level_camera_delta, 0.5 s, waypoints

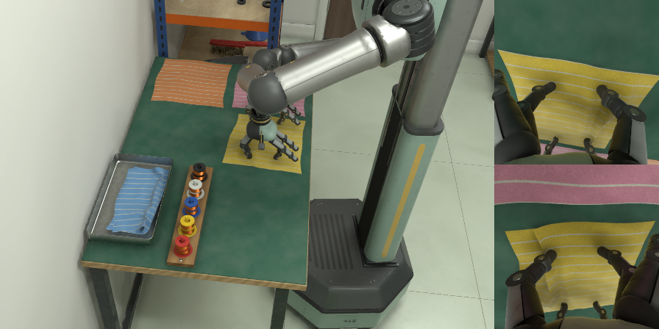R 117 1273 1464, 9 100 -2, 99 -9 -8, 64, tips 0 -41 144, 23 103 129, 0 41 147, -23 102 129. L 100 1273 1299, 9 100 0, -99 9 10, 64, tips 0 41 145, 23 -102 129, 0 -41 147, -23 -102 129. Base. Camera 1294, 3 71 70, 100 -4 0

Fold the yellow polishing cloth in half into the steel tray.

R513505500500500498511t500489501i500500500m500500500r500500500 L514507497499500497507t500507500i500500500m500499500r500500500 B500500500
